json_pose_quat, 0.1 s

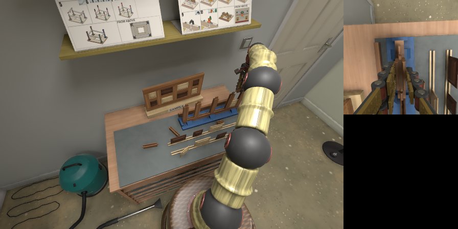R 583 -562 257, 0 -8 -100, -100 5 0, 17. Camera 49 157 945, 57 -22 -79, -36 -93 0
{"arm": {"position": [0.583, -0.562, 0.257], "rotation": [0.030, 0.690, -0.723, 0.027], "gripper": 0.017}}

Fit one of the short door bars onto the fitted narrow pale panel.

{"arm": {"position": [0.583, -0.561, 0.248], "rotation": [0.029, 0.690, -0.723, 0.028], "gripper": 0.009}}
